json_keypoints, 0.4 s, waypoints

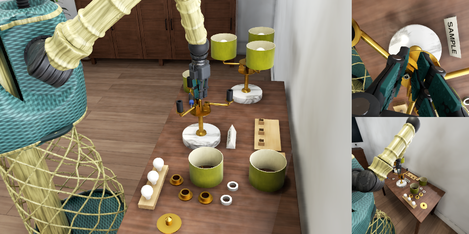R 651 -231 222, -1 0 -100, 30 -95 0, 16. Base. Camera 0 -1370 937, 35 77 -53, 89 -46 -7
{"arm": {"points": [651.6, -230.4, 342.4, 645.6, -213.5, 222.4, 656.3, -247.6, 222.4]}, "base": [0.0, 0.0, 0.000]}

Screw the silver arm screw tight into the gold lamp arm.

{"arm": {"points": [640.2, -219.6, 342.2, 623.7, -212.4, 222.2, 656.7, -226.0, 222.2]}, "base": [0.1, 0.0, 0.000]}
